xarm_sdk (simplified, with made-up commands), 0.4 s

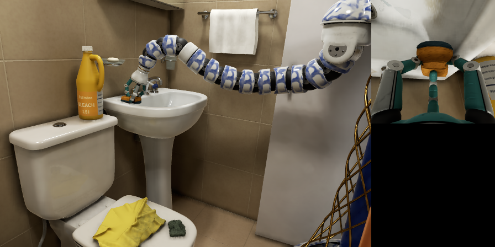R 855 -703 874, 34 -23 -91, 87 45 21, 38, tips 0 -28 147, 26 18 147, -19 11 145. Camera 959 593 1130, -28 -92 -29, -96 28 5
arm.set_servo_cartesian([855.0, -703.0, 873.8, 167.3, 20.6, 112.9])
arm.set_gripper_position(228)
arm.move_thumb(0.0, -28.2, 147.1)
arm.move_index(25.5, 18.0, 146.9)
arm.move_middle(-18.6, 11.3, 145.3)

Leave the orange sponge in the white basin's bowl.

arm.set_servo_cartesian([808.0, -755.3, 871.7, 167.5, 20.3, 101.4])
arm.set_gripper_position(139)
arm.move_thumb(0.0, -23.9, 145.8)
arm.move_index(20.5, 12.0, 144.9)
arm.move_middle(-18.4, 10.6, 145.1)
